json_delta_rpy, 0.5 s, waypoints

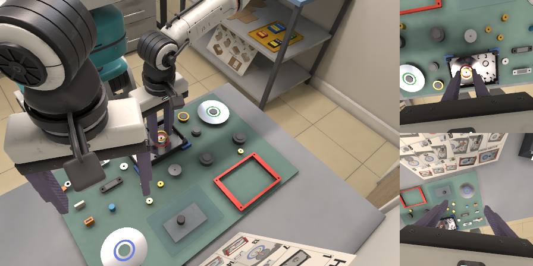R 557 -178 246, 0 0 -100, -43 -90 0, 105. L 388 44 47, 0 1 -100, -5 -100 -1, 32. Base. Camera 767 -222 634, -42 46 -78, 66 75 9

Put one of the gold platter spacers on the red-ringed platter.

{"left": {"position": {"x": 0.2, "y": 0.1, "z": -14.8}, "rotation": {"roll": 0.0, "pitch": -0.1, "yaw": 0.0}, "grip": 0.16}, "base": {"forward": -0.2, "left": 0.0, "turn_left": 0.0}}
